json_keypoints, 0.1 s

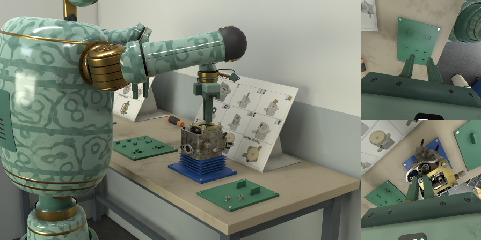R 484 -120 175, 1 0 -100, -37 -93 0, 12. L 394 149 212, 0 1 -100, -100 0 0, 30. Base. Camera -551 -1404 606, 57 78 -26, 81 -58 1
{"right": {"points": [483.7, -120.1, 295.2, 490.3, -104.8, 175.3, 478.4, -134.8, 175.1]}, "left": {"points": [394.4, 148.1, 332.4, 369.2, 149.3, 212.4, 419.2, 149.2, 212.3]}, "base": [0.0, 0.0, 0.000]}

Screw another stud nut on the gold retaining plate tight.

{"right": {"points": [484.3, -120.1, 294.7, 489.2, -110.7, 174.7, 480.6, -128.8, 174.6]}, "left": {"points": [394.3, 148.2, 332.4, 369.1, 149.3, 212.4, 419.1, 149.2, 212.3]}, "base": [0.0, 0.1, 0.000]}
